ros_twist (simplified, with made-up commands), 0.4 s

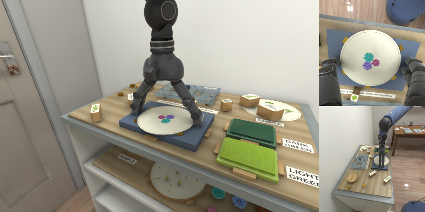R 656 -335 49, 0 0 -100, -18 98 0, 152, tips 0 -99 172, 15 99 173, -15 96 174. Camera 321 -587 276, 70 57 -43, 61 -79 -5

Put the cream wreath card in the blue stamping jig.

twist: {linear: {x: -0.004, y: 0.023, z: 0.002}, angular: {x: 0.00, y: 0.00, z: 0.00}}
gripper: {position: 0.152}
thumb: {thumb_x: 0.000, thumb_y: -0.005, thumb_z: -0.003}
index: {index_x: 0.000, index_y: 0.000, index_z: 0.000}
middle: {middle_x: 0.000, middle_y: 0.000, middle_z: 0.000}
